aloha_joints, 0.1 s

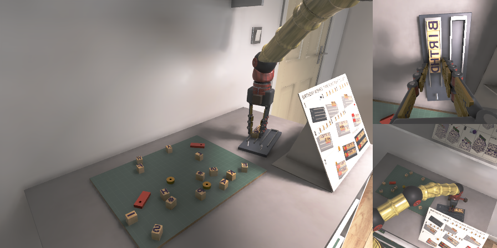R joints 39 53 18 56 0 52 -134, 622 -481 44, 0 0 -100, -100 -9 1, 34. Torso joints 244. Base. Camera 307 345 445, 59 -70 -40, -77 -64 -1
[0.682, 0.921, 0.318, 0.984, -0.004, 0.916, -2.344, 0.25, 0.244, 0.000, 0.000, 0.000]

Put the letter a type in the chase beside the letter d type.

[0.681, 0.915, 0.321, 0.990, -0.004, 0.912, -2.343, 0.25, 0.244, 0.000, 0.000, 0.000]
